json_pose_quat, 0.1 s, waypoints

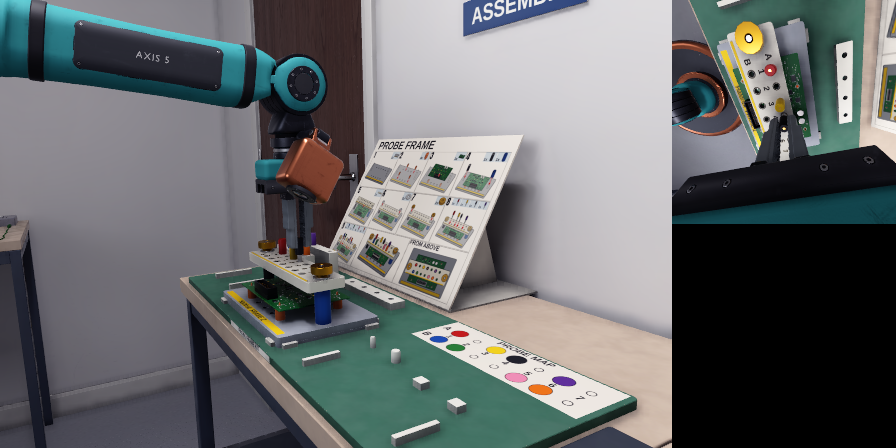R 531 -41 121, 0 0 -100, 100 -7 0, 11. Camera 178 -729 265, 51 84 -16, 85 -52 -3
{"arm": {"position": [0.531, -0.041, 0.121], "rotation": [0.001, 0.730, 0.683, -0.001], "gripper": 0.011}}

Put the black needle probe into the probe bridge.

{"arm": {"position": [0.531, -0.041, 0.108], "rotation": [-0.002, 0.728, 0.685, -0.001], "gripper": 0.000}}
